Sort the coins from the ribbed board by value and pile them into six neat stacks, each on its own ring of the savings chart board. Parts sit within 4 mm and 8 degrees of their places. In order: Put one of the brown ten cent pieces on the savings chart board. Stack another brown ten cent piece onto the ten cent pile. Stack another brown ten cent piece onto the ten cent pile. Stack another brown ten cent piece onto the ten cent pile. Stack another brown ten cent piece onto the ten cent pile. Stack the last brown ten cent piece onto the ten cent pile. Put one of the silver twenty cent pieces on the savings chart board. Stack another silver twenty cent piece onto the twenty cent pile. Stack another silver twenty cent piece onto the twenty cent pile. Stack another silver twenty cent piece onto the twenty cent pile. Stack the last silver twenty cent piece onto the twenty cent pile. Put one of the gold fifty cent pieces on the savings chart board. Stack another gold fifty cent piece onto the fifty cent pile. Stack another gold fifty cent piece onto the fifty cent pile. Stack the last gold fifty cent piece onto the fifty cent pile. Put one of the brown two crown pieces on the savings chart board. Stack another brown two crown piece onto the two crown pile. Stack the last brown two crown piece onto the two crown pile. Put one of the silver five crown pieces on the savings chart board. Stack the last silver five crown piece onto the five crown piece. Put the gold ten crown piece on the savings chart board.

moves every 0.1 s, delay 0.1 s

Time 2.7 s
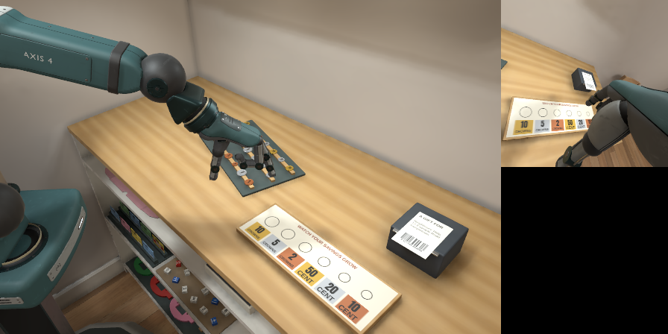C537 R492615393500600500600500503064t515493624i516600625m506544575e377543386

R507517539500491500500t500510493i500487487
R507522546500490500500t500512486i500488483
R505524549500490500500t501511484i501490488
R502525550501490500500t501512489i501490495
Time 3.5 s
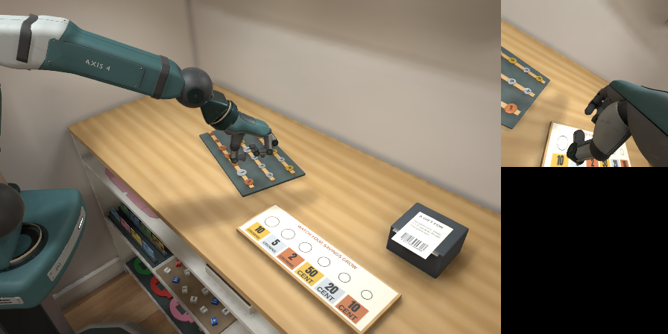C537 R496633428500600499596500529018t517523606i517569608m506544574e391546393

R490527549501491500500t499496500i500497499m500500498
R488528548500490500500t501500500i500497500m500500499
R486528547500490500500t501503500m500500501
R485528546501491500500t501504500m500500501
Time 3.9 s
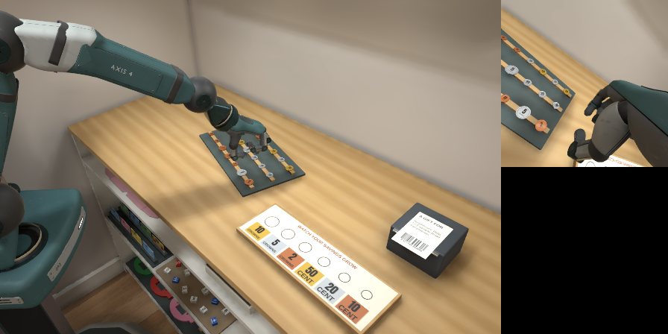C537 R492647451500600499590501544014t517525607i517565607m506544573e399551403

R482528545501491500500t500501500i500499500
R481528544501491500500t500502499i501496499m500500498
R483524537501493500500t500500499i500499500m499500500
R485519529501494500500t500503499i500498499m500500499
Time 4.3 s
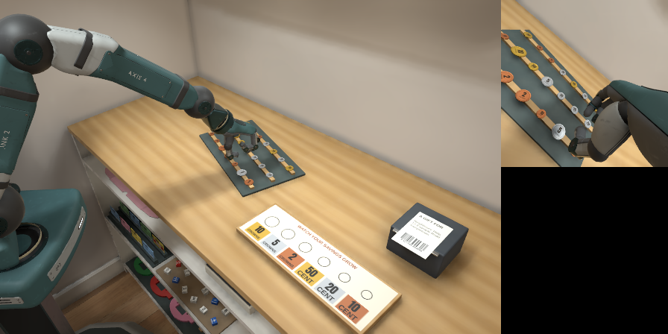C537 R486657467500600499584501554011t517528606i518564607m506544574e403554410

R489513520501496500500t500501501i499502501m500500501
R492508513501497500500t500501501
R496504507
hold
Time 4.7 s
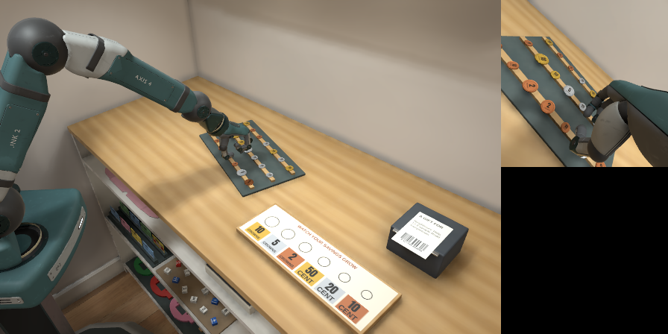C537 R482664476500600500580500560009t517530606i518564608m506543574e405557415

R499500501500500500500
hold
R500501500
R498510500
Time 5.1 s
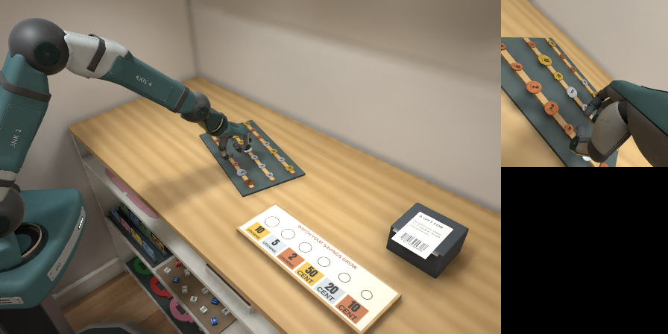C537 R481664477500600500580500560009t517530607i517564608m506543574e405557415

R496520500
R497520501
R499514500
R500508499
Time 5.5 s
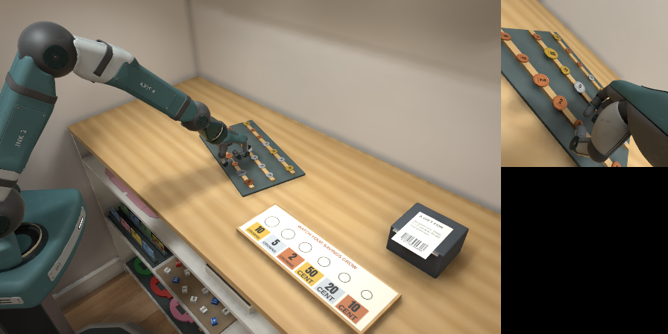C537 R480671477500600500580500560009t517530607i517564608m506543574e407559417

R500505499500500500500
R500502500
hold
Rt500505500i501494500
hold
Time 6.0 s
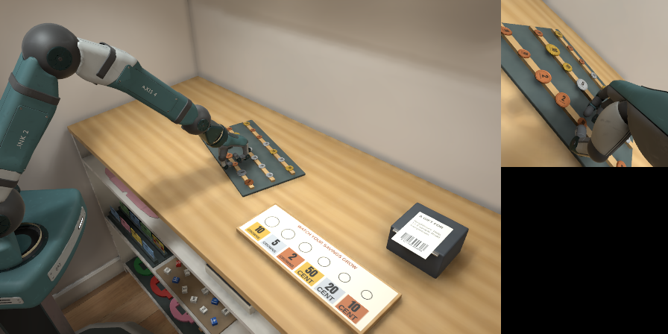C537 R480673477500600500580500560009t517530607i517564608m506543574e408560418

Ri501494500
Rt500498499i500499499
Rt500501498i500497498m500500499
Rt501504497i501495497m500500497
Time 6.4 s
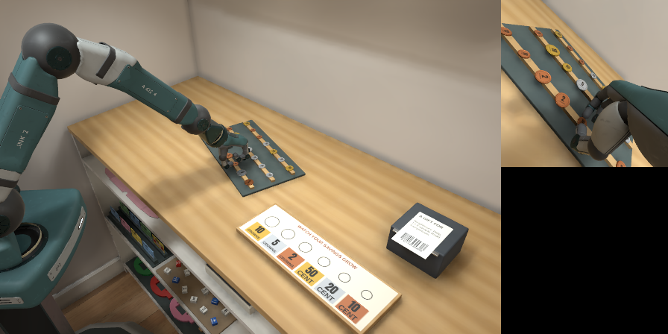C537 R480673477500600500580500560005t517532607i518560609m506543574e408560418

Rt501505497
R500496500m500500497
R500492499m500500497
R502489496t500504498i501494497m500500497
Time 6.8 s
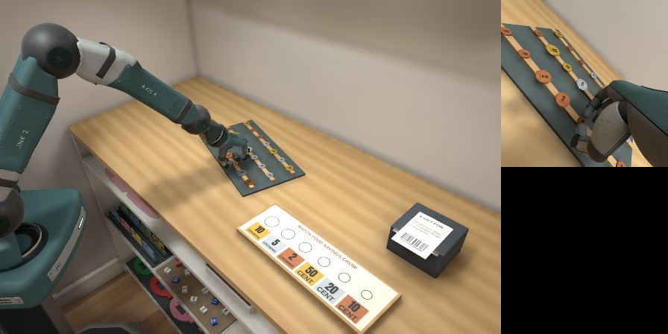C537 R480672477500600500580500560004t518532606i518560608m506544570e407560417

R506489491500502500500m500500497
R512488483500504500500
R517489474500506500500m500500497
R522493464500508500500
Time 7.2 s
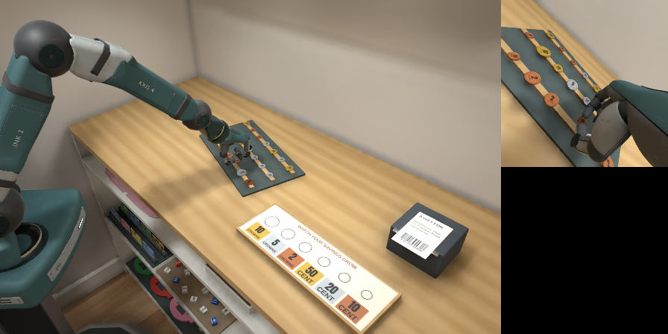C537 R483668473500600500582500558004t518532606i518560608m506544567e406558414

R527497457500510500500m500500497
R529500454500510500500
R529500453500510500500
R529500453500510500500m500501499
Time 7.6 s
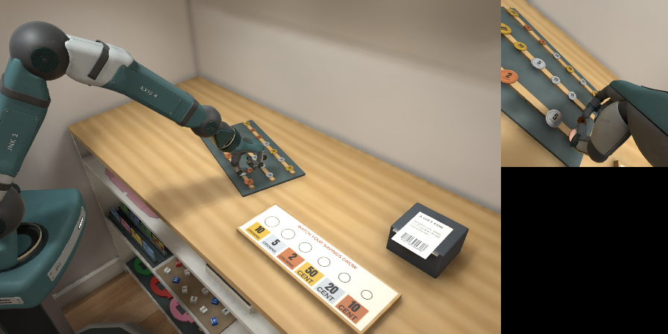C537 R493666456500600500589500546004t518532606i518560608m506544564e409557408

R529500453500510500500
R530500453500510500500
R530500452500510500500
R529500452500510500500
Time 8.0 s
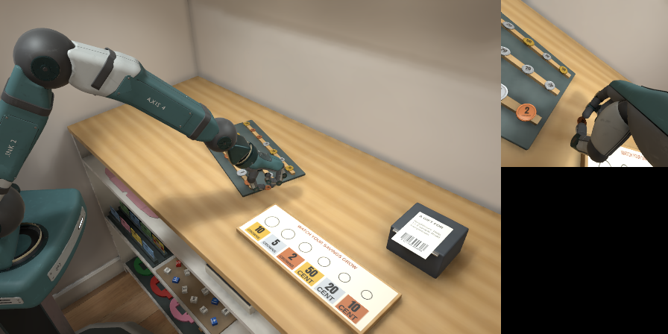C537 R505666437500600500595500532005t518532606i518560608m506545563e413559402

R529499453500509499500
R529500453499509499500
R529500452499509500500
R528500452500509500500
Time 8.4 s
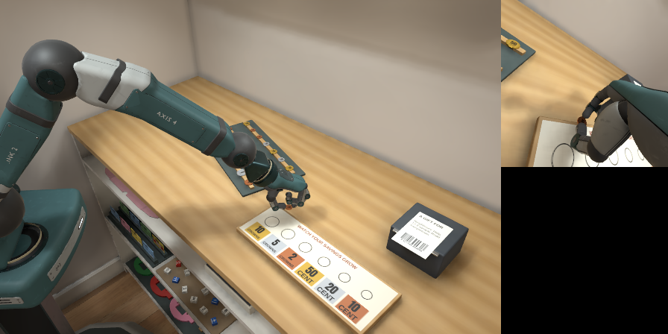C537 R517666417500600500598500518005t518532606i518560608m506545563e419562395

R528500453500509499500
R529500453500508499500
R529500453499508500500
R528500453500508500500
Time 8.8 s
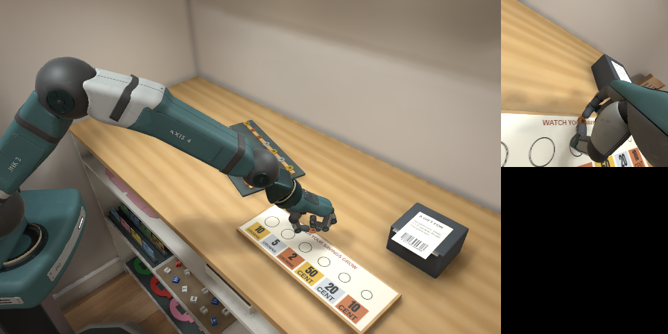C537 R529666398500600500600500504005t518532606i518560608m506545563e426567389

R528500454500507499500
R528501454499507499500
R527503454500507499500
R524505460500506499500
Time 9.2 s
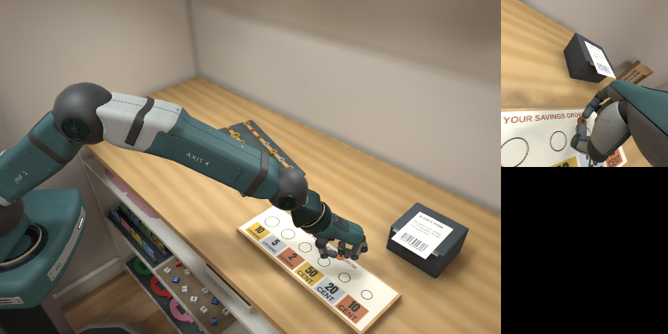C537 R541666378500600500600500493005t518532606i518560608m506545563e433575381

R520505467500504500500
R514504476499503500500
R508504485500502499500
R504502492
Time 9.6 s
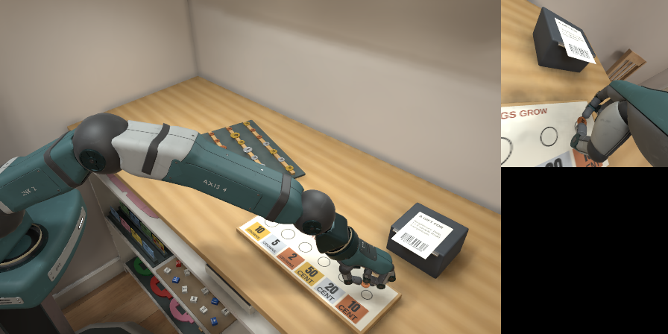C537 R550668364499600500599501486005t518532606i518560608m506545563e439585375

R501501497
hold
hold
R499501501
